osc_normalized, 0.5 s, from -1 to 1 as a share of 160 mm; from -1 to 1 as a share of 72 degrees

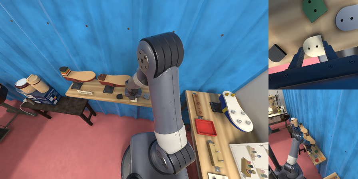R 431 166 882, 18 -2 -98, -13 -99 0, 53. Camera 15 155 1557, 60 1 -80, 2 -100 0

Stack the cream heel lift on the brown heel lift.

[-0.131, 0.332, 0.586, 0.000, 0.000, 0.000, 0.15]
